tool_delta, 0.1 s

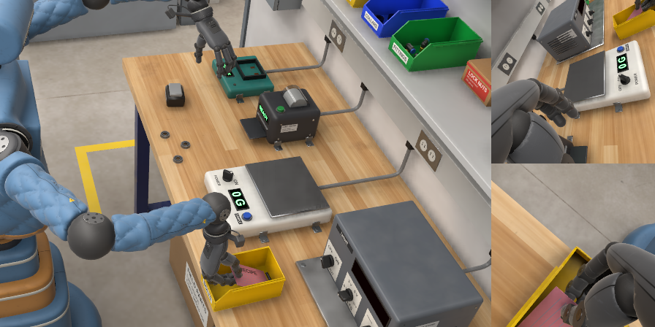R 127 1273 1008, 67 72 17, -63 68 -37, 0, tips 18 42 122, 24 56 124, 6 53 124, -18 104 122. L 25 1076 1611, 1 100 0, -76 1 65, 76, tips 16 0 124, 28 -93 125, 6 -93 125, -17 -93 121. Camera 1346, 8 67 74, 99 -12 0

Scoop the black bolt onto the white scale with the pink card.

R500502501499500500500t505528485i498482491m500490495r499510495 L500499500500500500501t500500500i500500500m500500500r500500500
